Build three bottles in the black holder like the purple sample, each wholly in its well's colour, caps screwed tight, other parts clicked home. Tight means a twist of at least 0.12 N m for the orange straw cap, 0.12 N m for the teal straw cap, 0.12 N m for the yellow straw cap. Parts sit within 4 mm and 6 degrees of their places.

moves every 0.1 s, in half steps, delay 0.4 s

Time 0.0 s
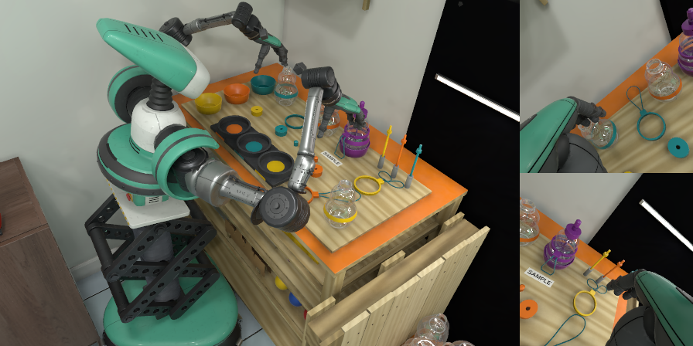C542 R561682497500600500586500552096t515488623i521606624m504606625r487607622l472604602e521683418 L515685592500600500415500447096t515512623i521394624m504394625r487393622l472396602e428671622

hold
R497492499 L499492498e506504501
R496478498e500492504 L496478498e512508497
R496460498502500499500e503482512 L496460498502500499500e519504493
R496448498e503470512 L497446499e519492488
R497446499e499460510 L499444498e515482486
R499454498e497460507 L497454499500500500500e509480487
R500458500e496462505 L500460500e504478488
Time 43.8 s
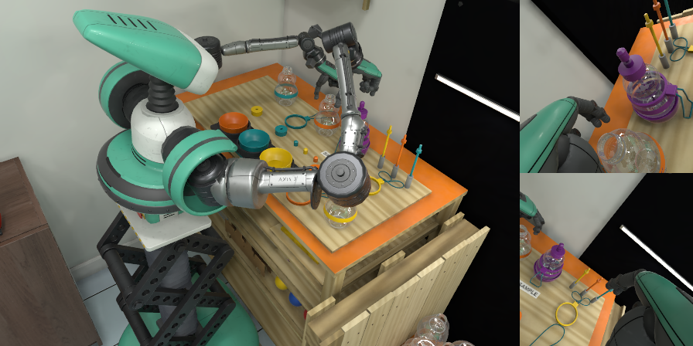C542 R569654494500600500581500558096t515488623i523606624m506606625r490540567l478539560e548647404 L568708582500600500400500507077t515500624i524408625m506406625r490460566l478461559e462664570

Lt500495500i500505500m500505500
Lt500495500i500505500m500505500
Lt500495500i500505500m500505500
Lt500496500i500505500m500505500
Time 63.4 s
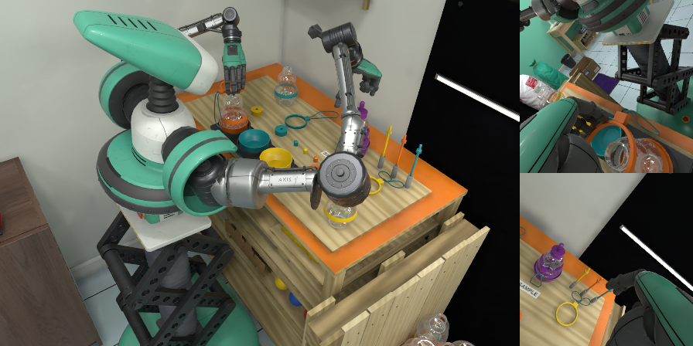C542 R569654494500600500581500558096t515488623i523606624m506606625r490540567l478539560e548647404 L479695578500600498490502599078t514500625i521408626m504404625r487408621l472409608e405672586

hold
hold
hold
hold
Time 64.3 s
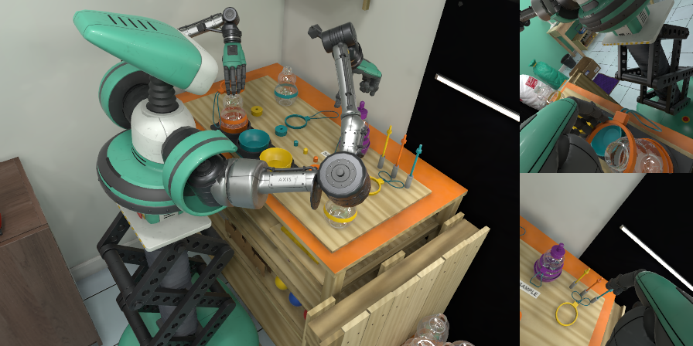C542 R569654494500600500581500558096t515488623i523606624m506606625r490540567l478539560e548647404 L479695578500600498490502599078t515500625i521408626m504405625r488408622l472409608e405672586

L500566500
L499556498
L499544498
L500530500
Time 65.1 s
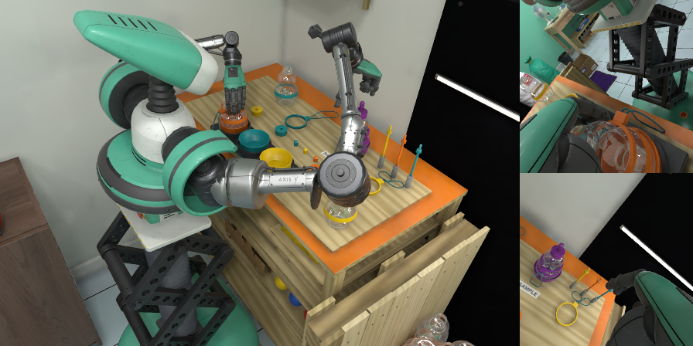C542 R569654494500600500581500558096t515488623i523606624m506606625r490540567l478539560e548647404 L479717578500600498490502599078t515500625i521408626m504405625r488408622l472409608e401677584

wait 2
Lt501481501i499510501m500505500r500503500
Lt500501500i500501500m500501500r500501500
Li500499500m500499500r500499500l500499500
Lt500501500i500498500m500498500r500498500l500498500
Lt500501500i500498500m500497500r500497500l500498499
L500500500t500501500i500498500m500497500r500497500l500497499
Lt500506500i500494500m500495500r500491500l500492496
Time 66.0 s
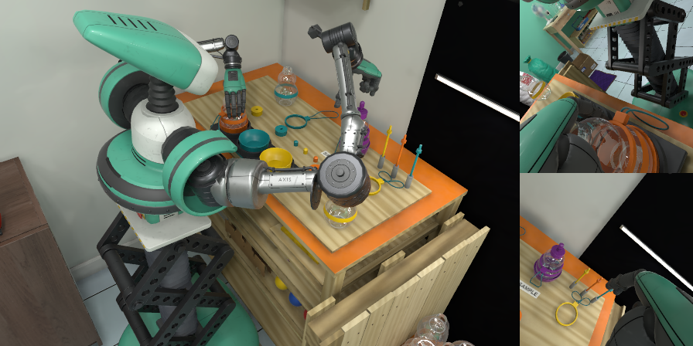C542 R569654494500600500581500558096t515488623i523606624m506606625r490540567l478539560e548647404 L479719578501600499490502599080t515501625i521407626m504404625r487408622l472409608e401678584

Li500494500
Li500496500l499492496
hold
Li500499500
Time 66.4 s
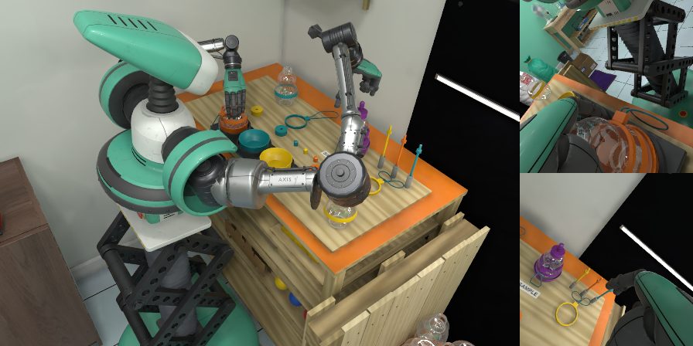C542 R569654494500600500581500558096t515488623i523606624m506606625r490540567l478539560e548647404 L479719578500600499490501599085t515503624i521404626m504401625r487405622l473408608e401678584

hold
hold
Ll500499499
L502496499
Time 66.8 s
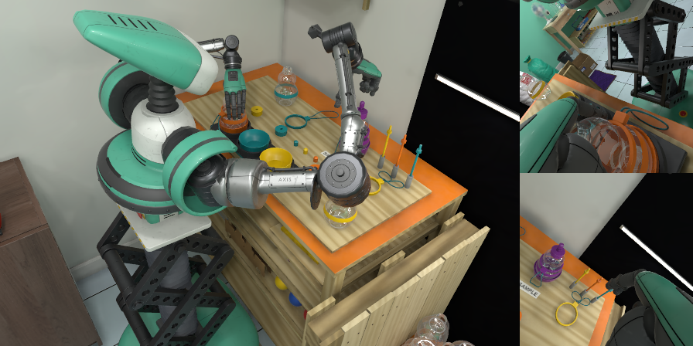C542 R569654494500600500581500558096t515488623i523606624m506606625r490540567l478539560e548647404 L479719578500600499490501599095t515509624i521399626m504397625r487397622l472400605e401678584

L504490500
L506484498
L503482498
L502484499
hold
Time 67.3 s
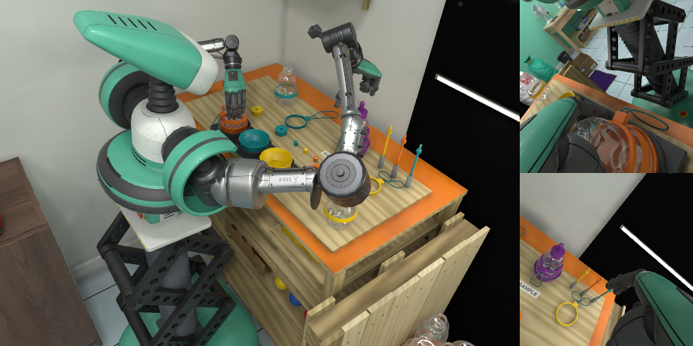C542 R569654494500600500581500558096t515488623i523606624m506606625r490540567l478539560e548647404 L479719578500600499490501599096t515509624i521397625m504397625r487397622l473401605e401678584

hold
hold
Lt500496500i500503500m500503500r500502500l499504502
Lt500491500i500509500m500508500r500508500l500509504
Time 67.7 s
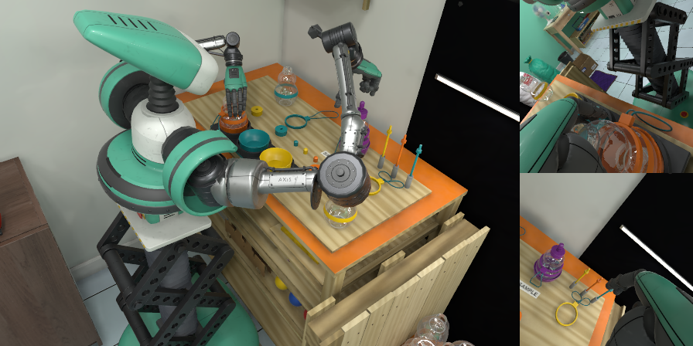C542 R569654494500600500581500558096t515488623i523606624m506606625r490540567l478539560e548647404 L480716578500600499490502599096t515509624i521397625m504397625r487397622l473401605e402678585

Lt500487500i500512500m500512500r500511500l500507503
Lt500488500i500511500m500512500r500511500l500505502
Lt500497500i500501500m500501500l500501500
Lt500492500i500504500m500502500r500506500l500502500
Lt500497500m500504500r500503500l500501500
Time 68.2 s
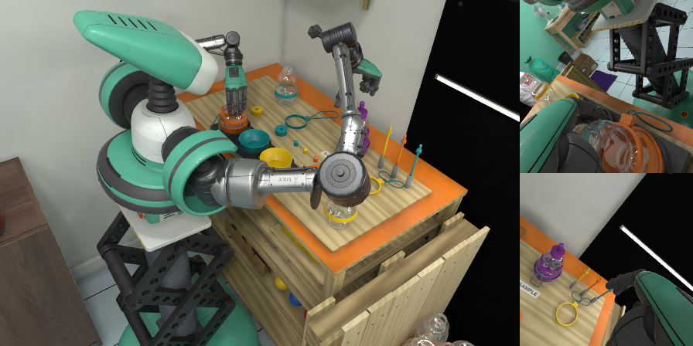C542 R569654494500600500581500558096t515488623i523606624m506606625r490540567l478539560e548647404 L480716578500600499490501599087t515504624i521402626m504401625r487400622l472406608e402678585

Lt500496500i500501500m500502500r500502500
Lt501492500i500503500m500502500r500503500l499500499
Lt501488500i500505500m500503500l499499499
Lt500490500l499498499
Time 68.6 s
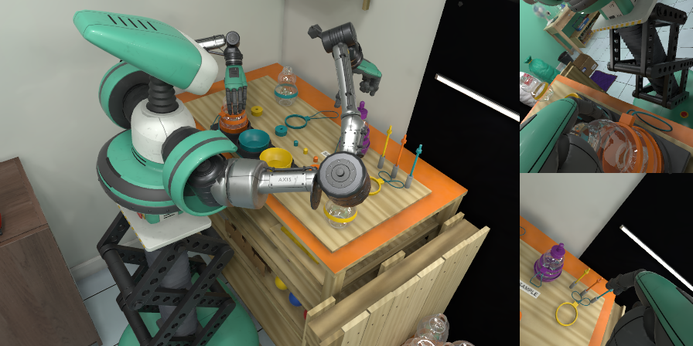C542 R569654494500600500581500558096t515488623i523606624m506606625r490540567l478539560e548647404 L480716578500600499490502599069t515494624i521411626m504409625r487412622l473413610e402678585

Lt500490499i500507500m501506499l499499498
Lt500492499i500505500m501505499
Lt500495500i500503500m500503500
Lt500497500
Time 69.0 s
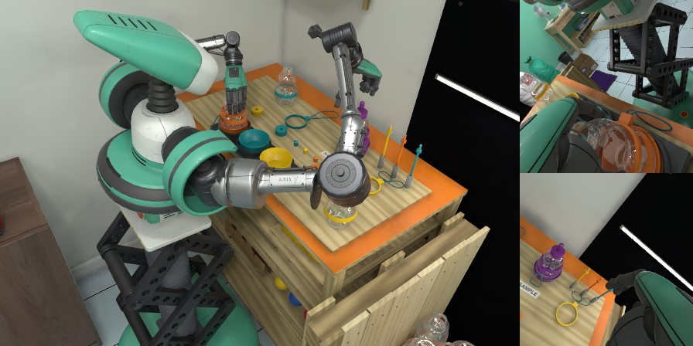C542 R569654494500600500581500558096t515488623i523606624m506606625r490540567l478539560e548647404 L480716578500600499490501599061t515489625i521414625m504412625r487415622l473418611e402678585

Lt499498500i500501500m500502500
L500506500t500498500
L500520500t500498500
L499530498t500499500m500501500
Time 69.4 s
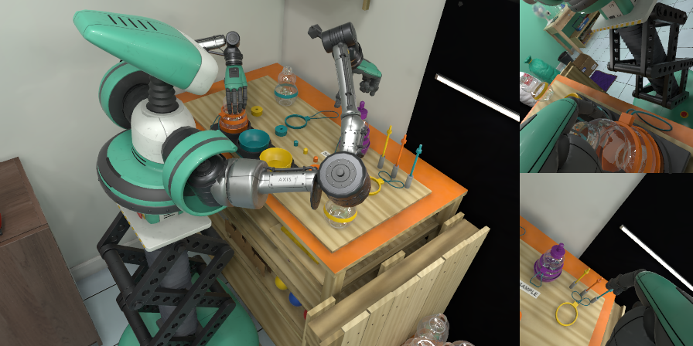C542 R569654494500600500581500558096t515488623i523606624m506606625r490540567l478539560e548647404 L480716578500600499490501599060t515489624i521414625m504413625r487416622l472417609e402678585

L500536500i499500500
L499536503t500497500i499500500m500501500l500501500
hold
hold
Ll500501500
